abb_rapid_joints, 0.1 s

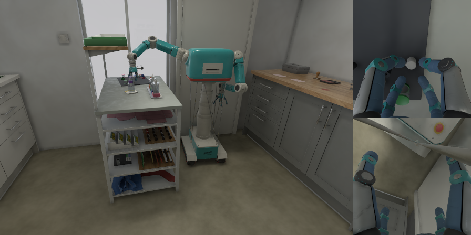R joints -34 7 -26 121 -6 -86 28, 131 -214 579, -1 0 -100, 98 -21 -1, 126, tips 0 -73 123, 72 0 123, 0 72 123, -72 0 123. L joints 103 78 116 92 68 64 100, -3 733 898, -1 0 -100, -50 -87 0, 34, tips 0 24 123, 24 0 123, 0 -24 123, -24 0 123. Torso joints 391. Base. Camera -1876 575 1356, 90 -13 -42, -13 -99 2
T_ROB_R: MoveAbsJ [-33.7,7.1,-25.8,121.5,-6.2,-86.5,28.3], vmax, fine, tool0;
T_ROB_R: g_MoveTo 126.1;
T_ROB_R: Set_thumb [0.0,-72.6,123.2];
T_ROB_R: Set_index [72.4,0.0,123.3];
T_ROB_R: Set_middle [0.0,72.4,123.3];
T_ROB_R: Set_ring [-72.4,0.0,123.3];
T_ROB_L: MoveAbsJ [103.2,77.7,116.0,91.5,68.2,64.3,100.1], vmax, fine, tool0;
T_ROB_L: g_MoveTo 34.1;
T_ROB_L: Set_thumb [0.0,23.9,123.2];
T_ROB_L: Set_index [23.6,0.0,123.0];
T_ROB_L: Set_middle [0.0,-23.6,122.9];
T_ROB_L: Set_ring [-23.6,0.0,123.4];
Set_torso [390.6];
Set_base [0.0,0.0,0.0];

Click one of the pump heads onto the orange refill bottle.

T_ROB_L: MoveAbsJ [102.2,78.5,119.2,91.7,68.5,61.8,99.8], vmax, fine, tool0;
T_ROB_L: g_MoveTo 34.4;
T_ROB_L: Set_thumb [0.0,24.0,123.4];
T_ROB_L: Set_index [24.0,0.0,123.2];
T_ROB_L: Set_middle [0.0,-24.0,123.0];
T_ROB_L: Set_ring [-23.3,0.0,123.5];
